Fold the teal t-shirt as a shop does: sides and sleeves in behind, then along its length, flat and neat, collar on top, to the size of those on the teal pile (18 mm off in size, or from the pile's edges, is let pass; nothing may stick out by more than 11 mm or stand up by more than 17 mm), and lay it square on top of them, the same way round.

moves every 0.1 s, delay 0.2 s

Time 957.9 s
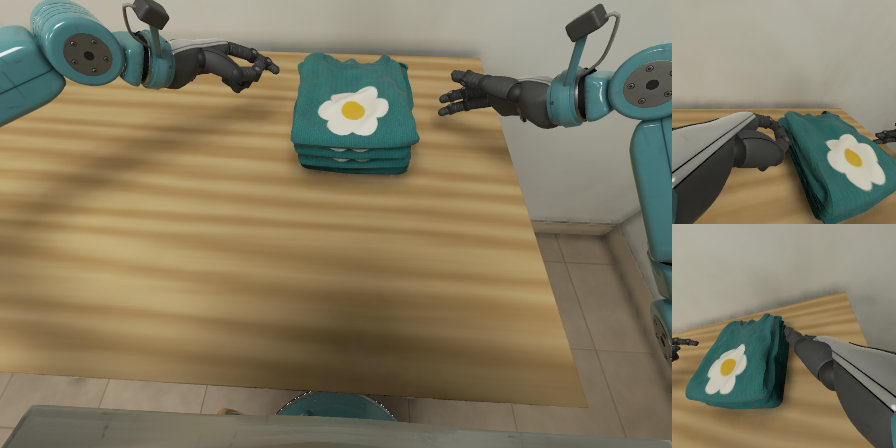C559 R539582340415552491515540591018t557600579i523631609m504635617e600587266 L471580355576564489496488401000t533422594i528390621m505460564e383551283

Rt476468493i502470496
Rt484480496i501490498
Rt493495498m500499494
Rt497498499m500500495
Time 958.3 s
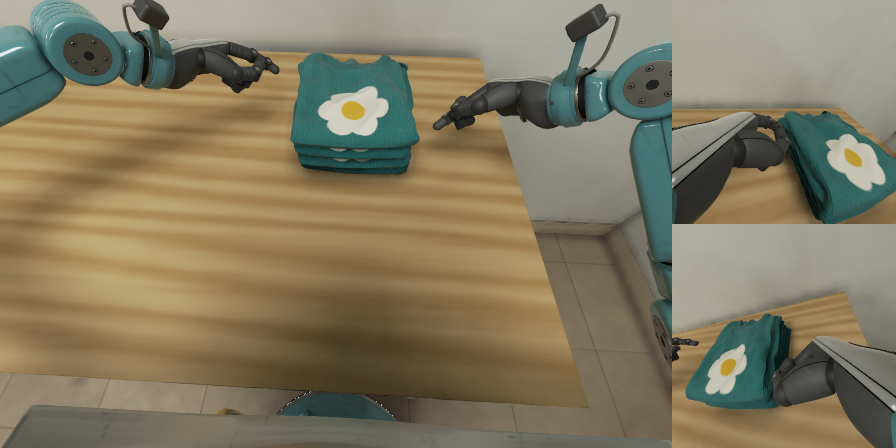C559 R539582340415552491515540591000t529552583i517551626m506544582e600587266 L471580355576564489496488401000t533422594i528390621m505460564e383551283

Rt498498499i500498499m500500495 Lt504498500i500494498m500501505
Rt499498499 Lt514491497i500485493m500495536
Rt499499499m500500499 Lt520484491i499474483m499452562
Lt518479483i498473479m499401543
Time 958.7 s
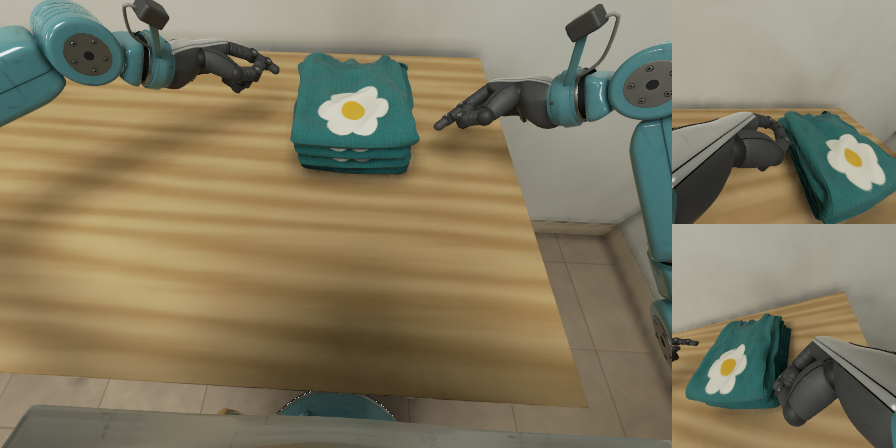C559 R539582340415552491515540591000t522545581i517549625m506544575e600587266 L471580355576564489496488401000t534421594i528389621m505460565e383551283

Ri500502501 Lt511481479m499397509
Ri500502501 Lt506489485m501428478
Lt499495494m500482490
Ri499501500 Lt499502503i497508509m500504502
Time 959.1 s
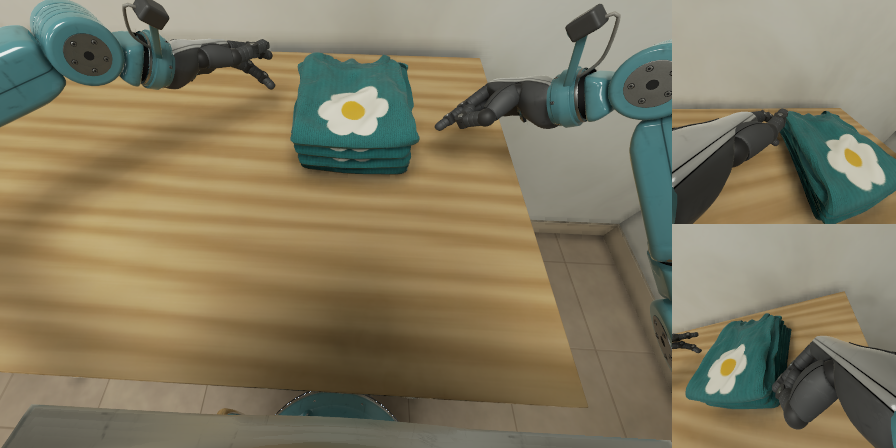C559 R539582340415552491515540591000t521544580i518546624m506543574e600587266 L471580355576564489496488401018t557402581i527360601m504377623e383551283

Lt499515510i491538526m499544518
Lt492529513i491571530m500585498
Lt480541508i494580518m502588467
Ri500499500 Lt469544497i499561503m503560452
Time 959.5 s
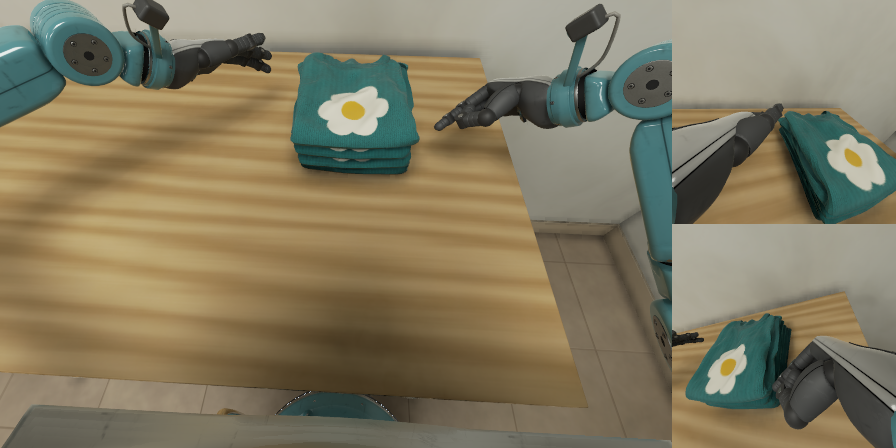C559 R539582340415552491515540591000t521544580i517547624m506543574e600587266 L471580355576564489496488401022t556398576i525361603m504360614e383551283

Lt475532493i500532496m502521465
Ri500500501 Lt484520494
Lt493506497i500505499m500501494
Lt497502499i500503499m500500495
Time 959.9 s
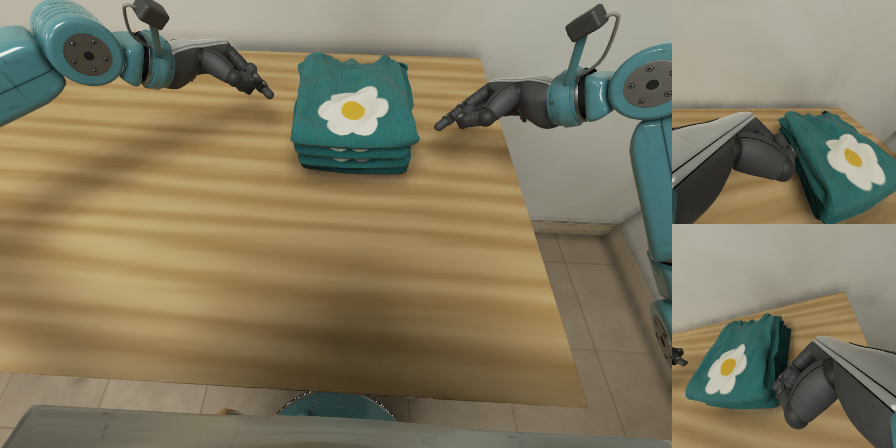C559 R539582340415552491515540591000t521544580i517547624m506543574e600587266 L471580355576564489496488401000t530447584i517447626m506456581e383551283

R500499500502499499500 L500500501502501501500t498502500i500502499
R500498500503497498500 L500500501503502501500
R500497500504496497500 L500501502503503501500
R500497501505496496500 L500501503504503502500i500501500
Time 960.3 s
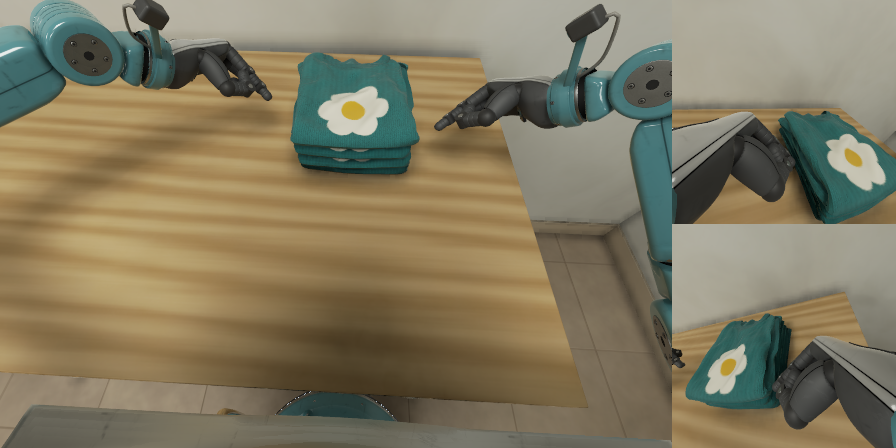C559 R539582340415552491515540591000t521544580i517547624m506543574e600587266 L471580355576565489496488401000t522454580i517452625m506457575e383551283

R499496501507495496500 L500500503505504502500i500502500
R499496500508494496500 L500500503505504502500i500501500
R499496500508494495500 L501501503506504503500i500499500
R499496501508493494500 L501501503507504503500
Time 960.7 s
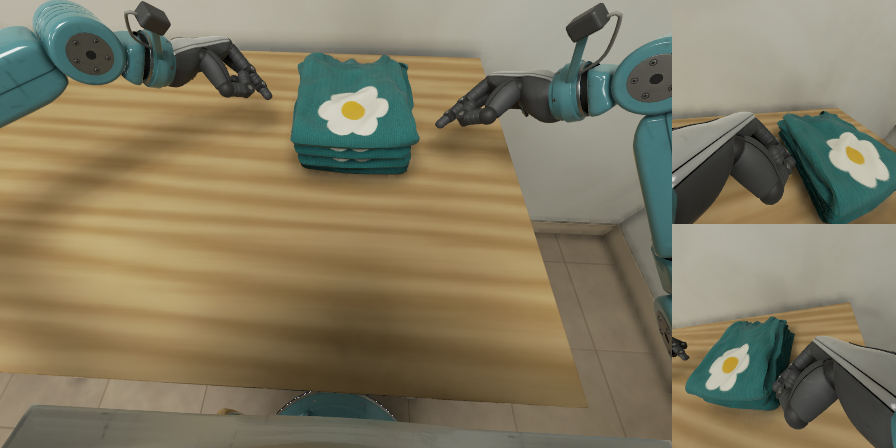C559 R539581341419557490511532594000t521544580i517547624m506543574e601586266 L470580356574567490492494401000t521456581i517452624m506456574e384552283

R499495502509492494500 L500501504507505503500
R498495502509492494500 L500501504507505503500
R498495502510492493500 L501501504508506503500i500498501
R498496503511492493500 L500500504508506504500
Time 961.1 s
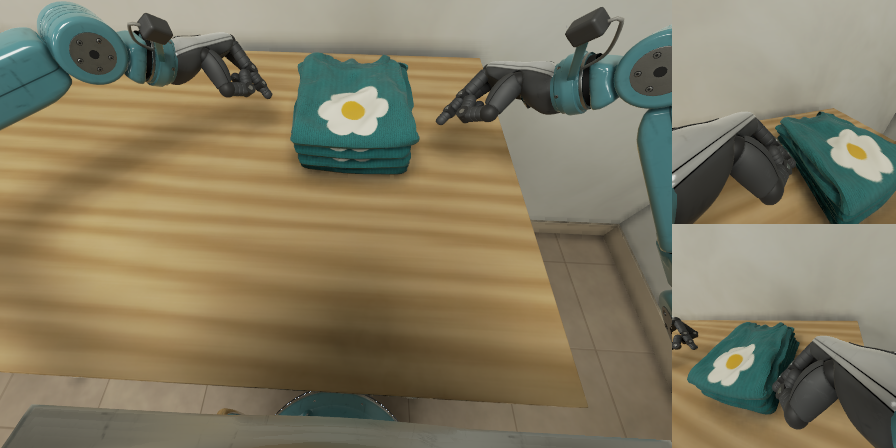C559 R539579341425566489502518598000t521544580i517547624m506543574e602584268 L470581358570571492485504401000t521456581i518454624m506456574e384552284

R498496503511491493500 L500501505508506504500
R498496503512490492500 L500501505509506504500
R498496504512490492500 L501501505509506504500
R497496504512490492500 L501500505510507504500
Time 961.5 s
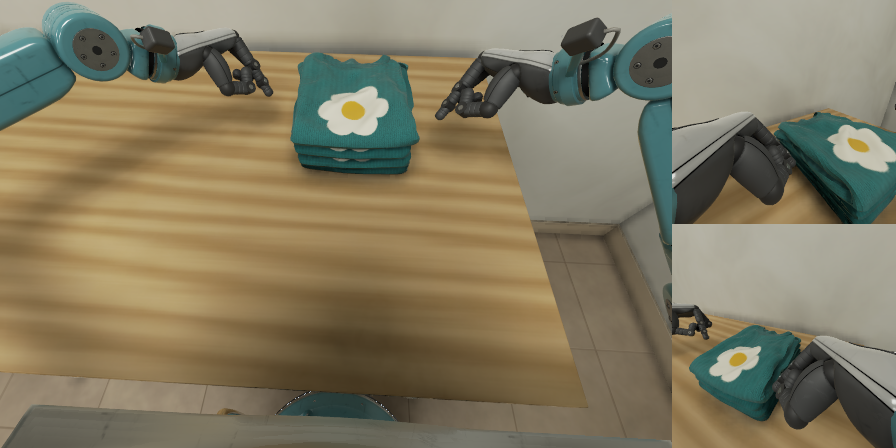C559 R538577342434575492491503600000t521544580i517547624m506543574e602583269 L470581360565576495476514404000t521456581i518452624m506456574e385553284

R497496504513490492500 L501501505510507504500
R496497505513490492500 L500501505509507504500
R496497505513490492500 L500501505509507504500
R496497506513490492500 L500501505510507504500
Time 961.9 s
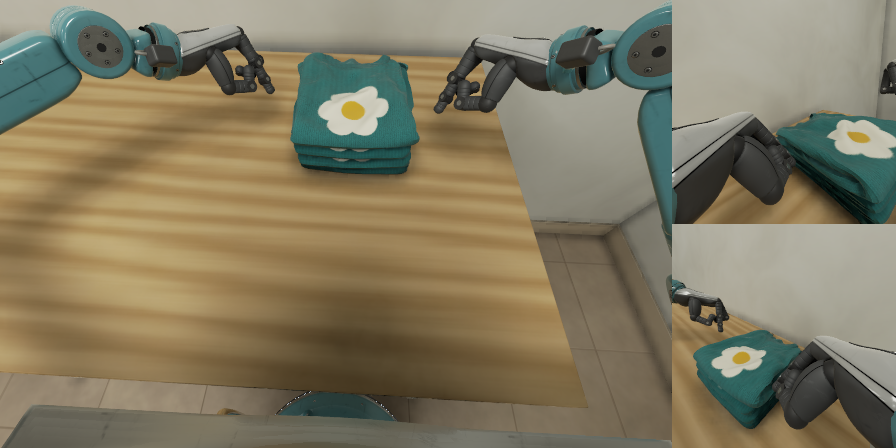C559 R537576344445583497475487596000t521544580i517547624m506543574e602581271 L471582362560580500465526410000t521456581i518452625m506456574e387554285

R496498506513489491500 L500502506510507504500
R495498506512489491500 L500502505510507504500
R495498506512490492500 L500501505510506505500
R495499506513490492500 L501501505509506505500
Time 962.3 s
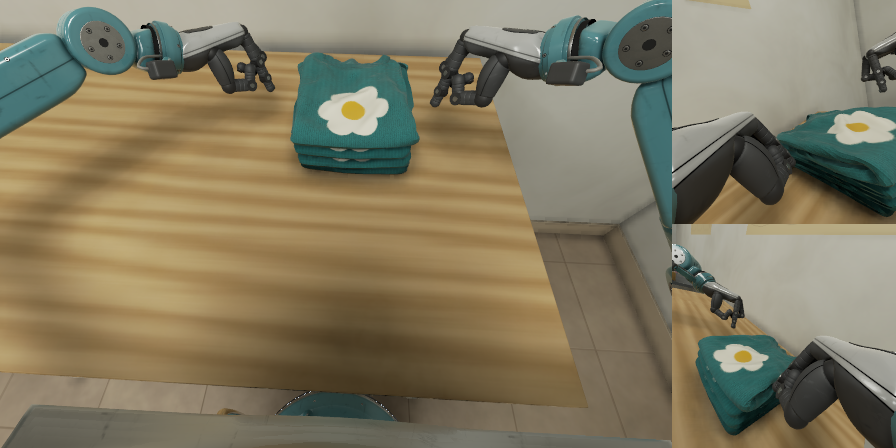C559 R536575347456589506458473587000t521544580i517547624m506543574e601579273 L470582365555583505454536419000t521456581i518452625m506456574e388556286

R495499507512490492500 L501501505509507504500
R495499507511491493500 L500502505509507504500
R494500507511492493500 L500501504509506504500
R494500507509494493500 L500501504508506503500
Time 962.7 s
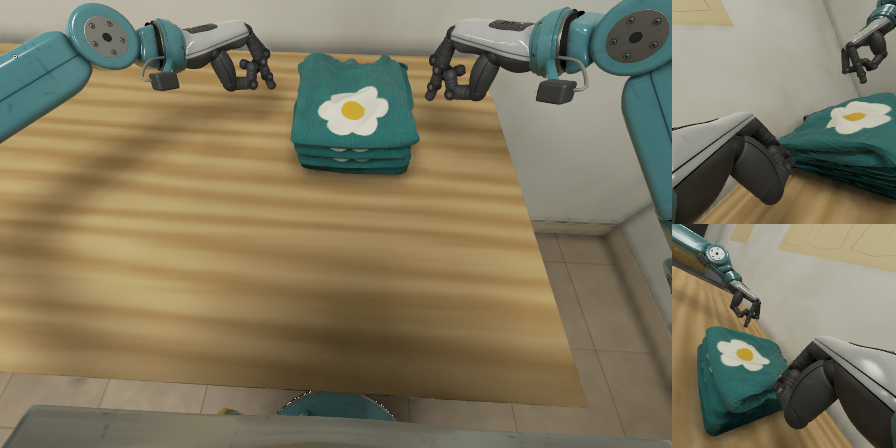C559 R534575350466592517442465573000t521544580i517547624m506543574e600577276 L470583367551585512444543430000t521456581i518452625m506456574e390558287

R490500510504500495500 L500501504508506503500
R485500514499506497500 L500501504508505503500
R481500516497508498500 L501501503507505503500
R480500517496509498500 L500502504506504503500
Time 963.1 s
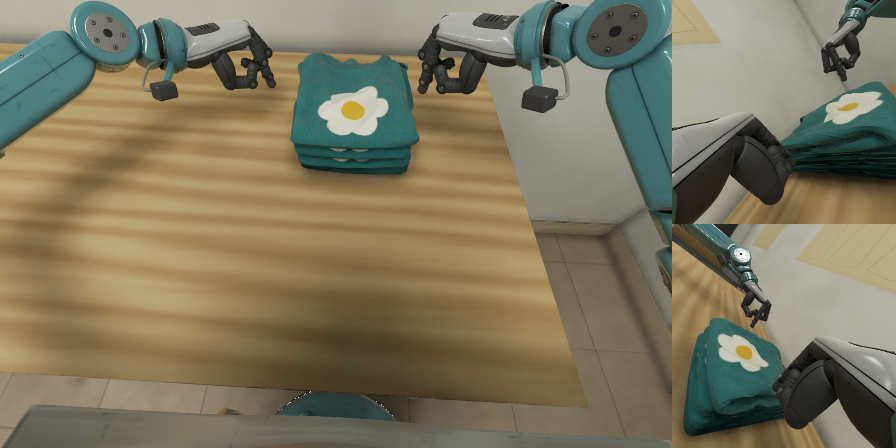C559 R532575354473593526433463564000t521544580i517547624m506543574e598576278 L470584369548586518435548441000t521456581i518452625m506456574e392560288

R482501516496508498500 L500501504506504503500e502500502
R485502513497507498500 L500501502506504503500e502499502
R490504508 L500501502505504502500
R493506505500502499500 L500501502504503502500
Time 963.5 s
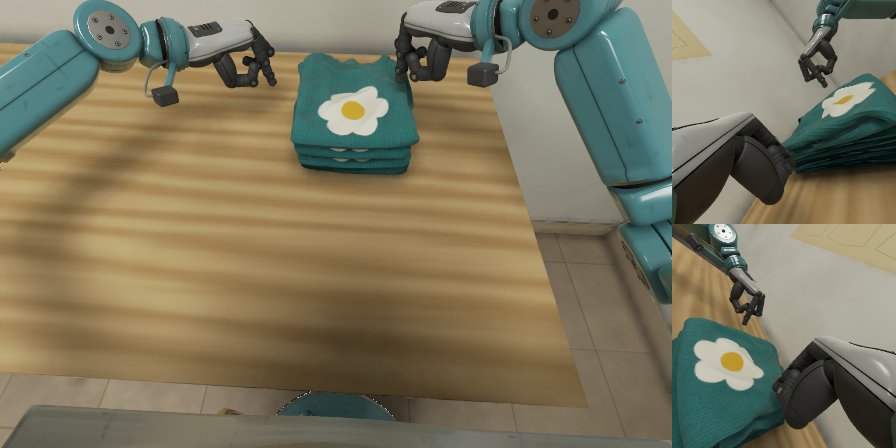C559 R524575361479595523440469574000t521544580i517547624m506543574e589574286 L470584371545586524429551451000t521456581i518452625m506456574e394561289

R495510504 L501501502504502502500
R496511503 L500500502503502501500
R498510501
R500508500
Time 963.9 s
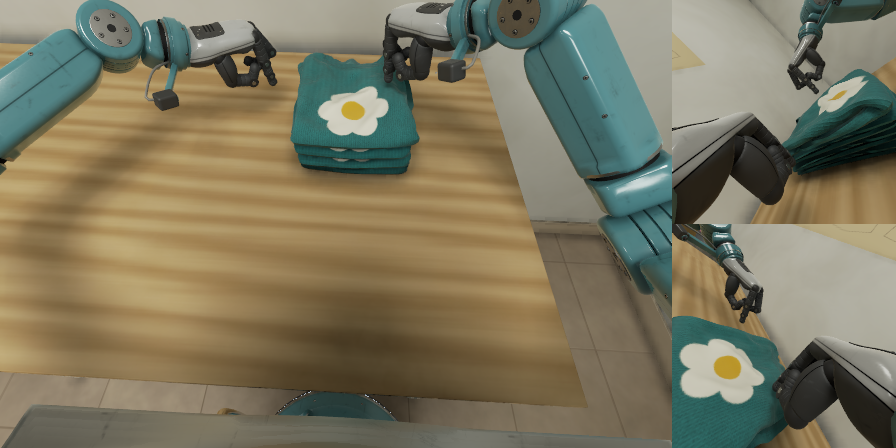C559 R520578364481596523443471577000t521544580i517547624m506543574e585574288 L470585372544586528426552458000t521456581i518452625m506456574e395562289

R500506500
R500506500
R500507500
R500507500
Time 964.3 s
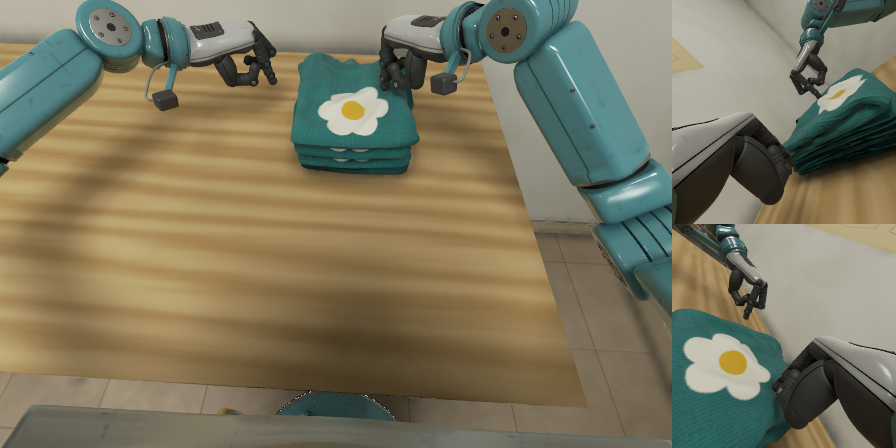C559 R520581364481596523443470577000t521544580i517547624m506543574e585576287 L470585372544585528425552459000t521456581i518452625m506456574e395562290

R500506500
R500505500
R500504500
hold
